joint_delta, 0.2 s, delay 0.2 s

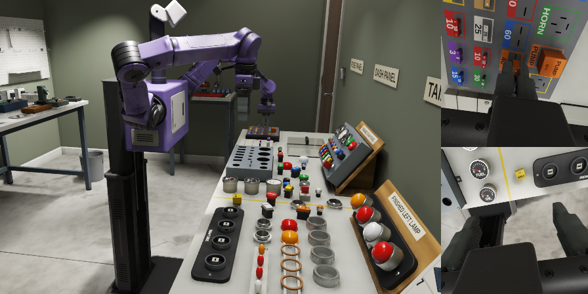R joints 168 51 32 103 -9 -117 70, 430 -311 304, 0 0 -100, 0 -100 0, 94. L joints 143 23 -29 86 17 -59 69, 469 541 71, 0 0 -100, 100 0 0, 8. Torso joints 710. Base. Camera 535 -1384 520, -16 94 -29, 99 17 1

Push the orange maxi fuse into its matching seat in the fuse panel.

L489504503500498512495492 B500500500
